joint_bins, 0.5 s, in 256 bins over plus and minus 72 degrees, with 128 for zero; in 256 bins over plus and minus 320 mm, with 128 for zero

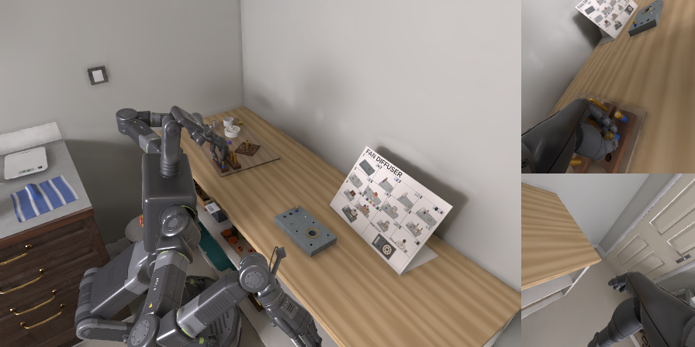R joints 119 112 -73 114 -109 96 -140, 299 -603 183, 0 0 -100, 70 -72 0, 96, tips 15 -12 123, 21 106 124, 4 106 125, -13 107 122, -28 104 102. L joints 86 123 -78 132 108 -48 -20, 294 422 56, 0 0 -100, -91 41 0, 7, tips 15 -32 125, 24 -52 126, 7 -56 126, -10 -40 66, -21 -39 60. Torso joints 166. Base. Camera 90 -1040 1033, 22 78 -59, 96 -28 -1

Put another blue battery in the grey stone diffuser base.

128 128 128 128 128 128 128 255 128 128 128 128 128 128 128 128 128 128 128 128 128 128 128 128 128 132 127 130 125 129 0 128 125 127 127 130 128 128 129 128 128 128 126 128 128 126 128 128 128 128
